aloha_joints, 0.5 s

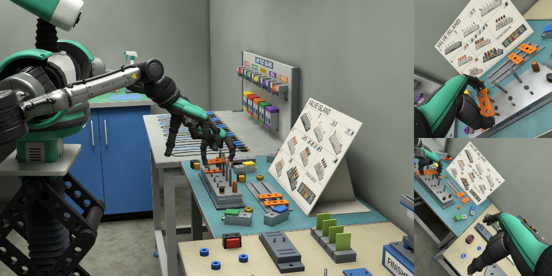R joints 123 95 -109 129 85 -64 16, 407 -304 253, 1 -1 -100, 94 35 1, 96, tips 15 -12 123, 23 106 124, 6 106 125, -10 40 66, -21 39 60. L joints 78 42 -92 112 31 -79 82, 509 108 98, 9 8 -99, -99 -9 -10, 67, tips 15 -6 124, 24 -88 126, 6 -87 125, -10 -43 56, -22 -42 51. Torso joints 321. Base. Camera 361 -1492 582, 7 97 -25, 100 -8 -2
[1.357, 0.736, -1.607, 1.956, 0.548, -1.376, 1.432, 0.70, 0.015, -0.006, 0.124, 0.024, -0.088, 0.126, 0.006, -0.087, 0.125, -0.010, -0.043, 0.056, -0.022, -0.042, 0.051, 2.151, 1.662, -1.901, 2.260, 1.479, -1.121, 0.278, 1.00, 0.015, -0.012, 0.123, 0.023, 0.106, 0.124, 0.006, 0.106, 0.125, -0.010, 0.040, 0.066, -0.021, 0.039, 0.060, 0.321, 0.000, 0.000, 0.000]

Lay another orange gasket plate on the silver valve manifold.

[1.348, 0.704, -1.628, 1.875, 0.610, -1.337, 1.399, 0.54, 0.015, -0.026, 0.123, 0.023, -0.078, 0.125, 0.006, -0.077, 0.124, -0.010, -0.043, 0.056, -0.021, -0.042, 0.051, 2.151, 1.662, -1.901, 2.260, 1.478, -1.120, 0.278, 1.00, 0.015, -0.012, 0.123, 0.023, 0.106, 0.124, 0.005, 0.106, 0.125, -0.010, 0.040, 0.066, -0.021, 0.039, 0.060, 0.322, 0.000, 0.000, 0.000]
